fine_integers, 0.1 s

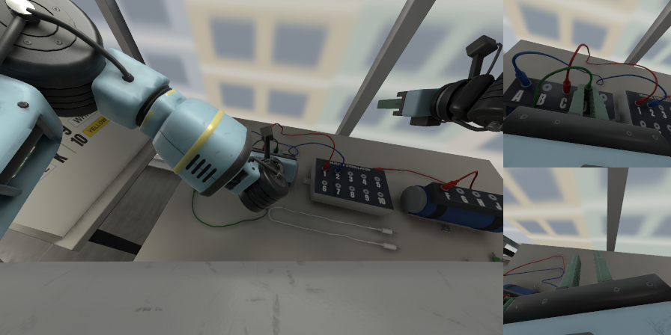R 565 -350 1055, 82 8 -57, 9 -100 -1, 25. L 509 -72 932, 83 -24 -49, -28 -96 1, 12. Base. Head 0 54. Camera 186 0 1304, 59 0 -81, 0 -100 0
56476,-34977,105474,-27395,-1219,-14299,2516,50878,-7162,93183,25689,-3530,14937,1188,0,0,0,-9,9442

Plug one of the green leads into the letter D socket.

56439,-34972,105446,-27397,-1218,-14296,2516,50846,-7157,93368,25679,-3531,14953,2688,-1,-18,0,-9,9437
